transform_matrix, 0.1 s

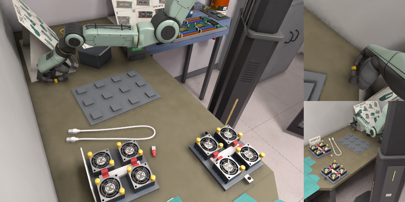R 680 216 1, 9 -24 -97, 92 39 -1, 8, tips 22 37 129, 24 75 131, 8 52 89, -13 48 79. Base. Camera 166 867 594, 9 -72 -69, -98 -18 5
matrix: -0.376 0.922 0.094 0.680 0.891 0.387 -0.237 0.216 -0.255 -0.005 -0.967 0.001; gripper: 0.008; thumb: 0.022 0.037 0.129; index: 0.024 0.075 0.131; middle: 0.008 0.052 0.089; ring: -0.013 0.048 0.079
base: 0.000 0.000 0.000

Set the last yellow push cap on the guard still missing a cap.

gripper: 0.001; thumb: 0.022 0.041 0.129; index: 0.024 0.071 0.131; ring: -0.013 0.049 0.079
